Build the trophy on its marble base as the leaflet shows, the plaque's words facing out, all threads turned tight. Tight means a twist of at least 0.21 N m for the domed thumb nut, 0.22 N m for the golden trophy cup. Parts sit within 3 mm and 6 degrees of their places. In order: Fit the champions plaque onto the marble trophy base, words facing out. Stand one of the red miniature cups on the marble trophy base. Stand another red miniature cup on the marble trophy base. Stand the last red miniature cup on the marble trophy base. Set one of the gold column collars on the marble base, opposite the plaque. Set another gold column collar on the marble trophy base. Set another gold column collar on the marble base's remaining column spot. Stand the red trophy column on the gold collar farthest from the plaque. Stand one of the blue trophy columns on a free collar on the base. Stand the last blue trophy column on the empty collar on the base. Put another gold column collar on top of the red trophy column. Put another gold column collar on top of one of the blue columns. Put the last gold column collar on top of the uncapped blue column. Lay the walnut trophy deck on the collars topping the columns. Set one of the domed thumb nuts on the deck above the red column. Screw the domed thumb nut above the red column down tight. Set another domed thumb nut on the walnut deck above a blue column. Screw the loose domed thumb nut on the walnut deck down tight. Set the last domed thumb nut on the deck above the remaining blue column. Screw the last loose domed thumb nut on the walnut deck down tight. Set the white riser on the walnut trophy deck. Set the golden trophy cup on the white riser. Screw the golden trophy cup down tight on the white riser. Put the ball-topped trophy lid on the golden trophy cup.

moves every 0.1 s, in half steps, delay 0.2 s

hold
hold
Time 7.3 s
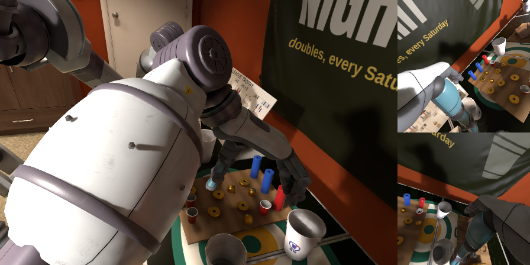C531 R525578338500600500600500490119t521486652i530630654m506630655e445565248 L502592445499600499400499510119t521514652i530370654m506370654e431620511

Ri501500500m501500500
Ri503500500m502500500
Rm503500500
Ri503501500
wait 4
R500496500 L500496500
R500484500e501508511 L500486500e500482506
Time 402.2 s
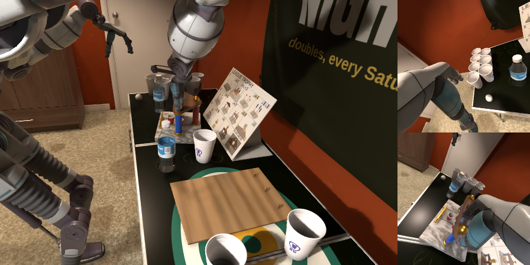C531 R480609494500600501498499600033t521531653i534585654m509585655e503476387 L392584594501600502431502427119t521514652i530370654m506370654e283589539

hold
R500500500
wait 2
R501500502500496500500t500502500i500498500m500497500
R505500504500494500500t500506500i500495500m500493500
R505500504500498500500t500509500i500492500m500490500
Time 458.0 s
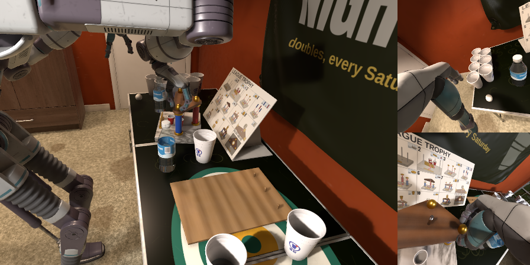C531 R480610494501600499592499461034t522531654i534586654m509585654e504513414 L392584595501600502431502427119t521514652i530370654m506370654e283589538

R502500494502382501500e508450383
R501498496502384501500e501434394
R499498498502390501500e496432409
R501500498503396503500e491432433
R503498497503400503500
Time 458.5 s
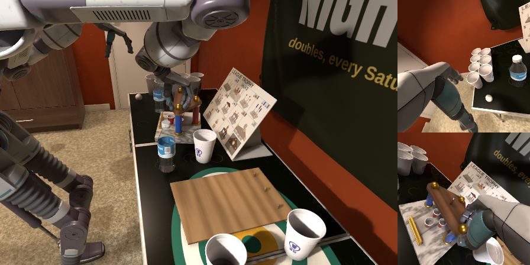C531 R480610493502600499580499560034t522531654i534586654m509585654e507499390 L392583594501600502431502427119t521514652i530370654m506370654e283589538

R503500497501400502500e486428492
R502500499501416502500e486430519
R503498503501454502500
hold
hold
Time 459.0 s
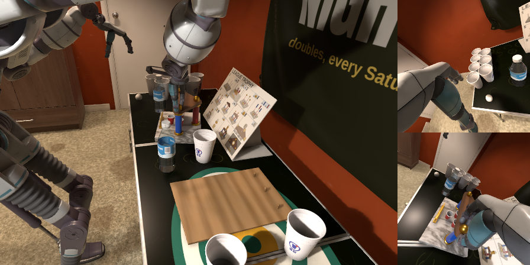C531 R479610493501600501504499600034t521531654i534586654m509586654e504481384 L392583595501600502431502427119t521514652i530370654m506370654e283588538

hold
hold
R503500503
R507500506t500503499i500499500m500499500
Rt500506499i500495500m500495500
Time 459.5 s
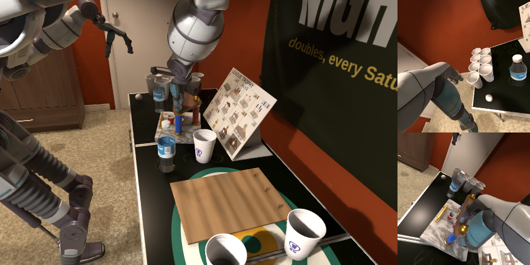C531 R480610493500600501498499600034t521531654i534586654m509585654e503478386 L392584594501600502431502427119t521514652i530370654m506370654e283588538

Rt500510499i500492500m500492500
R500500500t500511500i500490500m500490500
Rt500506500i500492500
Rt501505498i499499499m500499499
Rt502516494i498495497m499495496
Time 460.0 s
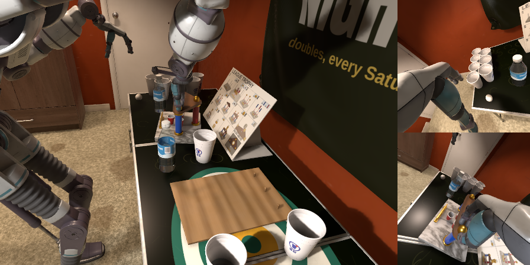C531 R481610494500600501499499600020t522537653i534578655m509578654e503478387 L392584595501600502431502427119t521514652i530370654m506370654e283588538

Rt503527489i498490495m499490494
Rt503527490m499489495
R501498502t503528490i498487496m500488496
Rt502527490
hold
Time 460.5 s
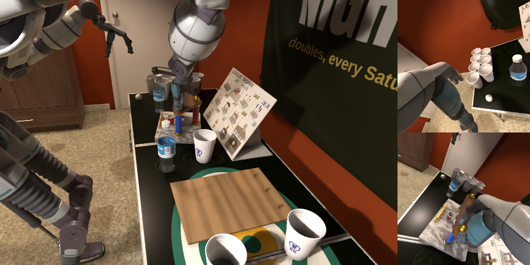C531 R481610494500600501499499600016t522540652i534577653m508576653e503478387 L392584594501600502431502427119t521514652i530370654m506370654e283588538

hold
R498500501500532500500
R498500499500562500500
R499498498502552501500
R500498500502522501500
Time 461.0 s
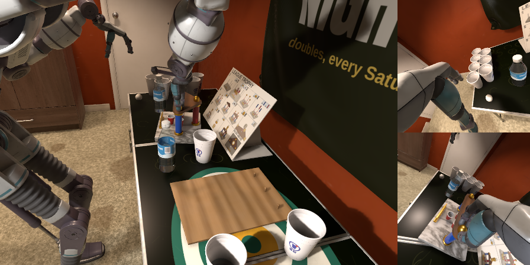C531 R481610494501600501506499600015t521539652i534576654m509575653e504482384 L392584595501600502431502427119t521514652i530370654m506370654e283588538

hold
hold
hold
R500498500500538500500e505540497
R498500499500578500500e510574509
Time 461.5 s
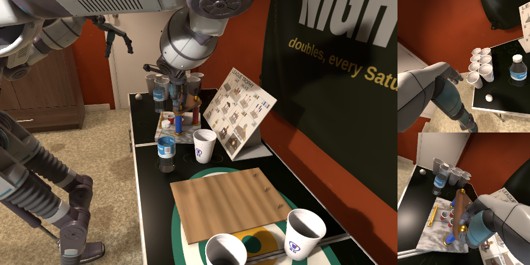C531 R480610494500600501529498596015t521540652i534576654m509576654e506494376 L392584595501600502431502427119t521514652i530370654m506370654e283588538

R498498501500596500500
R499498502500590500500e506564558
R499498502500558500500
R500498500
hold
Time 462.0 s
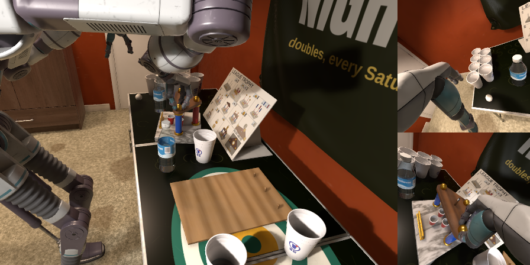C531 R480610494500600502578499563015t520540652i534576654m509577654e507509382 L392584595501600502431502427119t521514652i530370654m506370654e283589538

Rt506527490m499487494
R502498501498506499500
R500498500498532499500
R500498500500556500500e500530550
R500498500500544500500
